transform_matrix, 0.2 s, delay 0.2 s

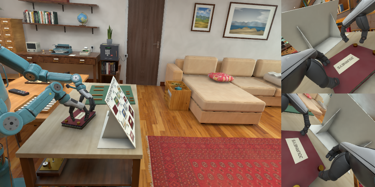R 477 -158 861, 5 -2 -100, 94 -33 6, 49, tips 15 15 124, 21 78 125, 4 78 125. L 551 -8 841, -21 -27 -94, -66 74 -7, 58, tips 19 -11 124, 21 -83 125, 6 -84 125. Base. Camera 293 -1109 1388, 49 79 -36, 86 -51 6
right matrix: 0.328 0.943 0.050 0.477 0.945 -0.327 -0.023 -0.158 -0.005 0.055 -0.998 0.861; gripper: 0.049; thumb: 0.015 0.015 0.124; index: 0.021 0.078 0.125; middle: 0.004 0.078 0.125
left matrix: -0.717 -0.664 -0.212 0.551 -0.609 0.745 -0.273 -0.008 0.339 -0.067 -0.939 0.841; gripper: 0.058; thumb: 0.019 -0.011 0.124; index: 0.021 -0.083 0.125; middle: 0.006 -0.084 0.125
base: 0.000 0.000 0.000

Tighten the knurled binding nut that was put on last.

right matrix: 0.164 0.985 0.048 0.473 0.986 -0.164 -0.012 -0.158 -0.004 0.049 -0.999 0.861; thumb: 0.015 0.014 0.125
left matrix: -0.716 -0.664 -0.215 0.550 -0.612 0.745 -0.266 -0.006 0.337 -0.058 -0.940 0.834; gripper: 0.059; thumb: 0.015 -0.010 0.124; index: 0.021 -0.084 0.125; middle: 0.004 -0.083 0.125
